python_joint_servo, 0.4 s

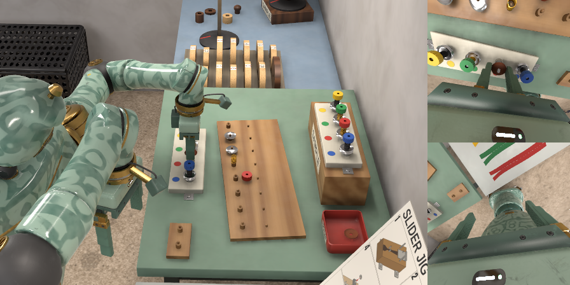R joints 148 8 -86 107 164 -106 133, 348 32 231, 0 0 -100, 0 -100 0, 110. L joints -44 66 79 133 145 -139 91, 310 474 62, -1 0 -100, 30 -95 -1, 30. Torso joints 157. Base. Camera 746 -656 1014, -25 75 -61, 95 32 1
right.servo_j([2.578, 0.141, -1.503, 1.861, 2.859, -1.849, 2.313])
right.gripper.move(0.110)
left.servo_j([-0.770, 1.148, 1.377, 2.314, 2.527, -2.429, 1.580])
left.gripper.move(0.030)
torso.move(0.157)
base.move(0.000, 0.000, 0.000)

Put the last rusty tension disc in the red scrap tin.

left.servo_j([-0.835, 1.358, 1.497, 2.254, 2.609, -2.399, 1.707])
left.gripper.move(0.015)
